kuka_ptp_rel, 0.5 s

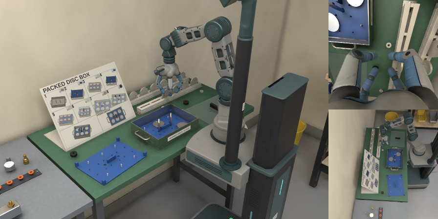R joints 57 -63 13 109 -1 61 52, 493 -100 105, -4 0 -100, 70 -71 -3, 47, tips 0 -33 158, 33 0 158, 0 33 157, -33 0 157. Torso joints 577. Base. Camera -650 1221 1022, 57 -64 -51, -74 -67 0

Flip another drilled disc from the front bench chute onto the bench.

PTP_REL {A1 -2.68, A2 8.46, A3 8.48, A4 -10.32, A5 0.31, A6 0.34, A7 -2.14}
GRIP(47.4)
